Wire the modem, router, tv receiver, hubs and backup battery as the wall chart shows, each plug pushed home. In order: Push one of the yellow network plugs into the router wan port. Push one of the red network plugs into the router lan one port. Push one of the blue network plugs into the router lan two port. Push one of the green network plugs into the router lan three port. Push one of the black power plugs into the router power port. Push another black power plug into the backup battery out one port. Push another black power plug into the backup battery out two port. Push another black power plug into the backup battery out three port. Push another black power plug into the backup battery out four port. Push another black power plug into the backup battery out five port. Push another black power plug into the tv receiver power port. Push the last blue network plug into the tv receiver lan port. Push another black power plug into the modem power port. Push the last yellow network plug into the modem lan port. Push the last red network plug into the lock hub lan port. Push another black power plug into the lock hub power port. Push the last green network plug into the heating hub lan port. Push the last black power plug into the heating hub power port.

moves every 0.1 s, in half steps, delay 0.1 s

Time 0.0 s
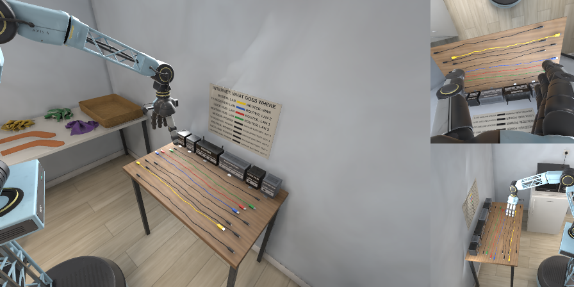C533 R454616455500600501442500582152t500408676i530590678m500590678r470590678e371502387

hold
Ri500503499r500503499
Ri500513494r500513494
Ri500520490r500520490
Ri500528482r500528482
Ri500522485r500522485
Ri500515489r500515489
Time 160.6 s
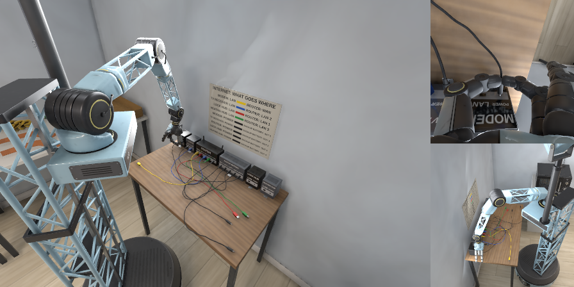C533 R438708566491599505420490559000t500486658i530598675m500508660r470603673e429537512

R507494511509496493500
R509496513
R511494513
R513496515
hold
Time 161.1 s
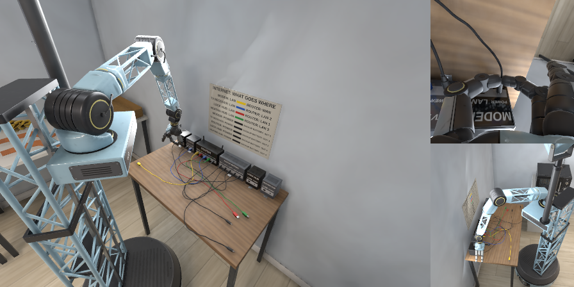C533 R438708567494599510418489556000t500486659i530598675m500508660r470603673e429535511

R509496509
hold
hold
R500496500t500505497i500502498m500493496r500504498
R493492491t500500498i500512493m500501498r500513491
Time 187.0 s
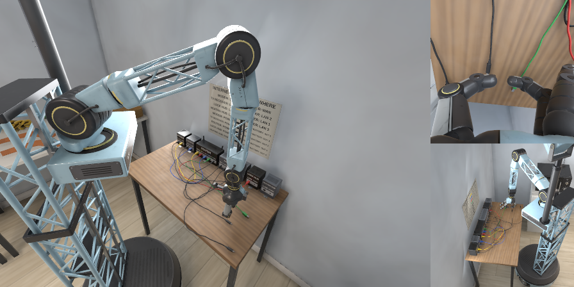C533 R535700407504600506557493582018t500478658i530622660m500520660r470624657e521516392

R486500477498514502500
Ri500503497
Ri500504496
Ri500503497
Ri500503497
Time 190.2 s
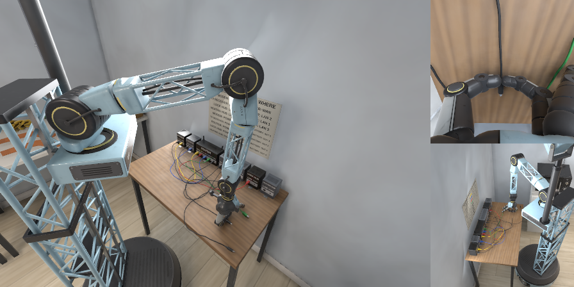C533 R530715406502600503563497578000t500486658i530622659m500508660r470622659e525531395

Rt500504498i500492506m500494497r500492506
Ri500492506m500493497r500492506
Rt500505498i500492506m500493496r500492505
Ri500492505m500492496r500492505
R500498500i500492505r500492505
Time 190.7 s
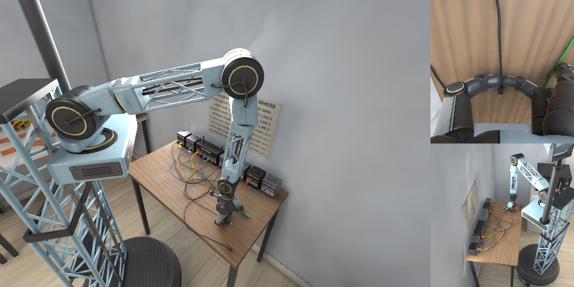C533 R530715406502600503563496578000t500486658i530613667m500508660r470611667e525531395

R498484500500498500500i500492505r500492505
R500468500500492500500i500492505r500492505
R504454506502478498500i500492505r500492505
R511450513506464498500i500493503r500492504
R522454526510448497500
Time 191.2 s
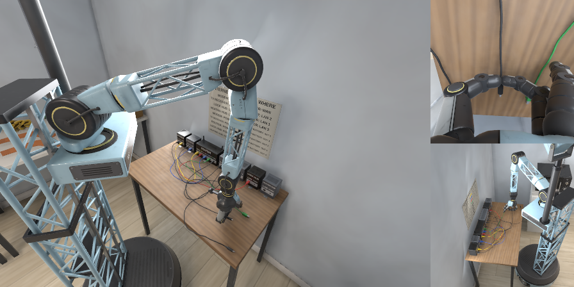C533 R530708407503600505554494584000t500486658i530601674m500507660r470601674e524525394

R533460537512436499500
R540470545512432501500t500505497i500497501r500497501
R542480547512432501500
R542488545514434503500e505512484
R542494545514434505500e507518489
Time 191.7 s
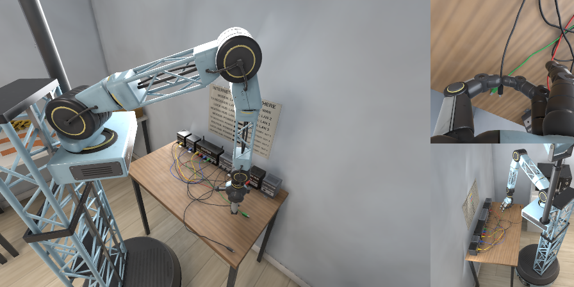C533 R539700418497599515498484599000t500486658i530596675m500507660r470594676e521518391

R542500547512432505500e511530493
R542506551513432507500e514540499
R544510551511434509500e517550507
R544516553511436509500e519562514
R542520551507446507500e518564525
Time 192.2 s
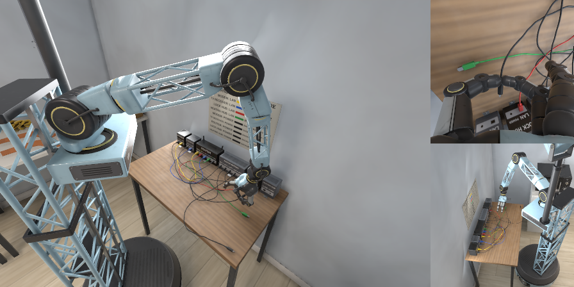C533 R550701431479596519442472577000t500486658i530595676m500507660r470594676e524527391

R538520545504458506500e514558527
R531516538502476504500e510546525
R524514528e506532522
R511510517500498500500e503518512
R502502506502500498500e502506504
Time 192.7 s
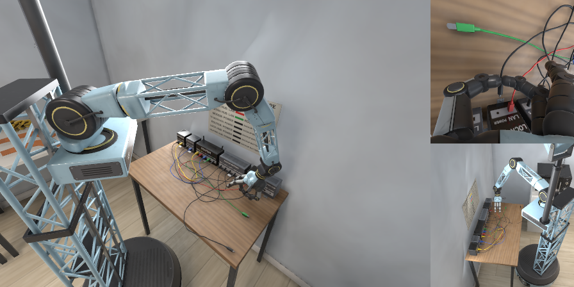C533 R558705441470594515425467558000t500486658i530595676m500507660r470594676e528541397

Re500496500
R500500498
hold
hold
hold
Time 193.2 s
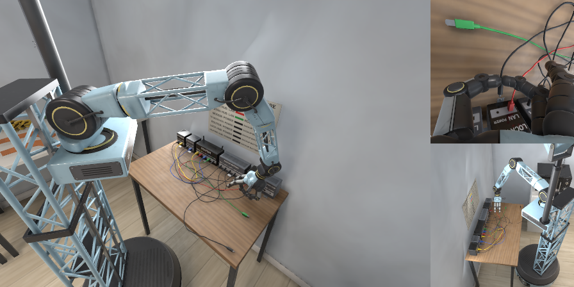C533 R559705442471594516425468558000t500486658i530595676m500507660r470594676e528541398

R515498515498498500500
R531498532498496502500
R540502545498494502500
R540504547
R533506539498496500500
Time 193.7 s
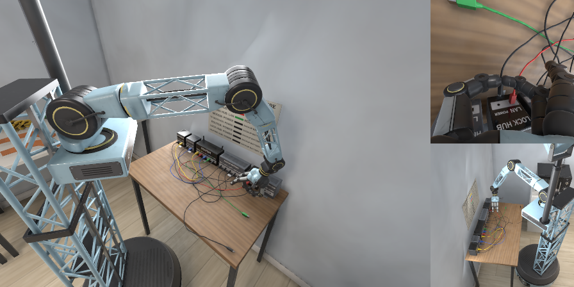C533 R566705449470594514424467556000t500486658i530595676m500507660r470594676e528547404

R521510530
R512512519
R505510512
R505504508
R504500506502500498500
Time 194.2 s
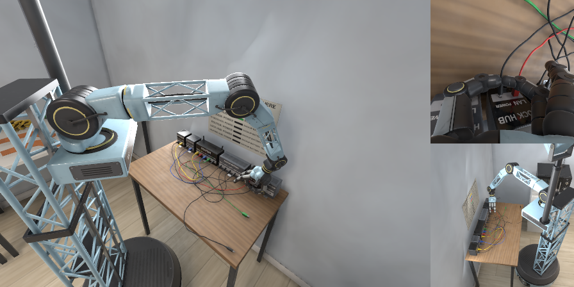C533 R569708454469594513423467555000t500486658i530595676m500507660r470594676e528552409

R504496506507502493500
R504494506513502491500
R505494508517502489500
R505496510517504489500
R507496511511502491500
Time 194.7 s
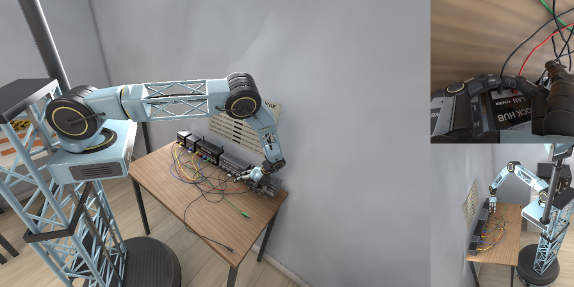C533 R570708455475595521422468553000t500486658i530595676m500508660r470594676e529550403

R509496511
R509496515
R511494515
R511494513
hold
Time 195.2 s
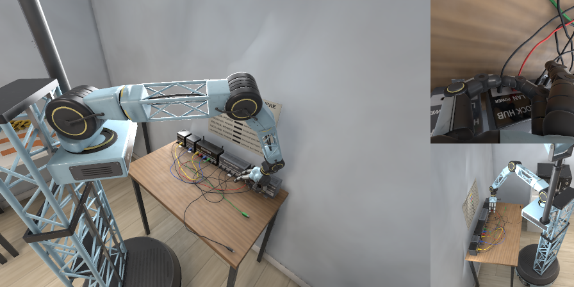C533 R571708456478594524421468553000t500486658i530595676m500508660r470594676e529550400

hold
R500496500502500500500t500505497i500502499m500493496r500503499
R491492491t500500499i500513494m500501498r500514493
R488480477t500494500i500519489m500509499r500523486
R487470465500504500500t500492500i500522486m500512500r500522486
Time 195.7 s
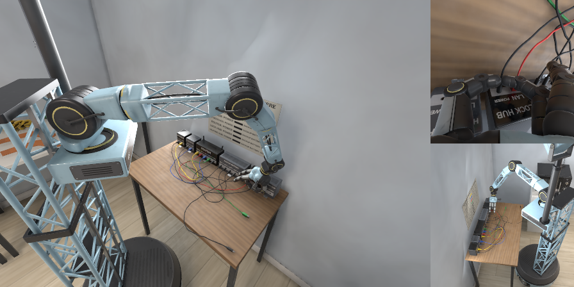C533 R569706455478594525421468553001t500485658i530606671m500509659r470606671e529547398

R489470459498516498500t500492500i500516489m500511501r500516489
R487480459496532496500t500496500i500512491r500511492
R482486453492550497500i500507494m500502500r500506495
R478488448490566497500r500503497
R476492448488572497500i500503497
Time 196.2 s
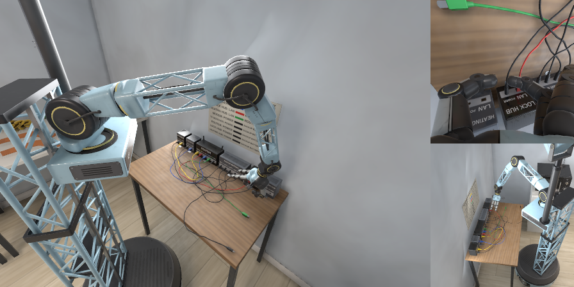C533 R566701444487596526439472574018t500478658i530622660m500520660r470623658e527536393

R478496450486574497500i500505496r500503497
R480498453486574499500i500503497r500505496
R480498453486572501500i500503497r500503497
R478498454486572503500r500503497
R480498453486572505500r500501499
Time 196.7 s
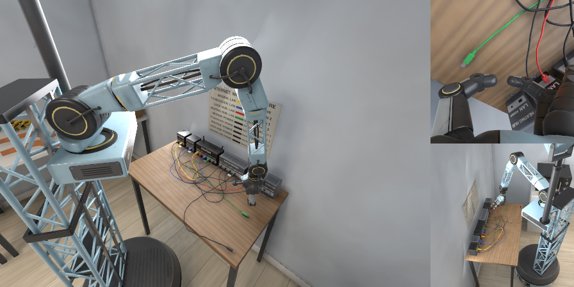C533 R560700429504599516508484598018t500478658i530624657m500519660r470624658e523523401

R478500452487572507500e486484569
R480502450489570509500
R482500453491558509500
R487500461493542507500
R490500479496522502500
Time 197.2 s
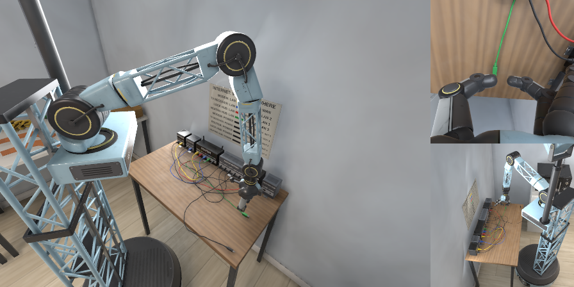C533 R556700418504600506559493581018t500478658i530625657m500519660r470625657e520520411

hold
hold
hold
hold
R512528499493500507500
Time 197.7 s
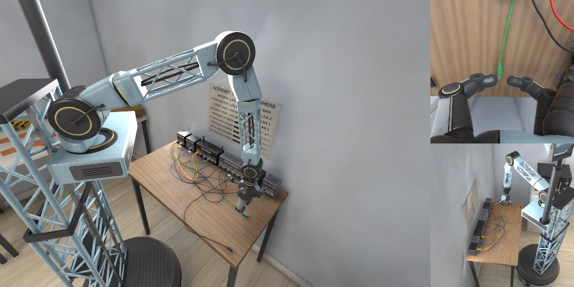C533 R555700416503600505563494577018t500478658i530625657m500519660r470625657e520520413

R522552500487500511500t500504498i500498502m500494497r500497502
R518560505487498509500t500502500i500500501m500499500r500499500
R510548501t500503499i500499501m500496499r500499500
R504528496496500500500t500507496i500496504m500490495r500496503
R502512498t500499500i500500499m500500501r500502499
